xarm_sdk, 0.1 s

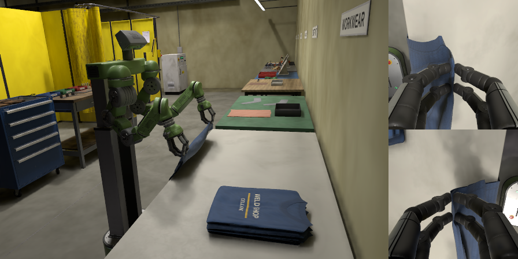R 432 -306 942, 37 0 -93, -93 2 -37, 0, tips 18 -8 147, 18 7 146, -18 8 147, -18 -7 148. L 442 291 942, 37 0 -93, 93 -2 37, 0, tips 18 6 146, 18 -10 146, -18 -10 146, -18 6 147. Base. Camera 874 -1580 1448, -27 92 -28, 96 27 -5
right.set_servo_cartesian([432.0, -305.7, 941.9, -158.0, 0.2, -91.2])
right.set_gripper_position(0)
right.move_thumb(17.9, -7.9, 146.8)
right.move_index(18.4, 7.4, 145.7)
right.move_middle(-18.4, 8.4, 147.2)
right.move_ring(-18.4, -7.3, 147.6)
left.set_servo_cartesian([442.0, 291.5, 941.7, 158.0, -0.2, 88.9])
left.set_gripper_position(1)
left.move_thumb(18.0, 6.4, 146.0)
left.move_index(18.4, -9.7, 146.1)
left.move_middle(-18.4, -9.9, 146.3)
left.move_ring(-18.4, 6.0, 146.6)
base.move(0.0, 0.0, 0.0)

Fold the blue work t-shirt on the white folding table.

right.set_servo_cartesian([438.3, -305.5, 944.2, -157.9, 0.2, -91.2])
right.move_thumb(18.5, 17.1, 131.9)
right.move_index(18.4, -26.7, 123.9)
right.move_middle(-18.4, -27.4, 123.4)
right.move_ring(-18.4, 29.7, 122.7)
left.set_servo_cartesian([448.7, 291.9, 943.9, 157.9, -0.2, 88.9])
left.set_gripper_position(0)
left.move_thumb(18.1, -17.4, 131.6)
left.move_index(18.4, 24.5, 124.3)
left.move_middle(-18.4, 24.1, 124.3)
left.move_ring(-18.4, -29.4, 122.3)
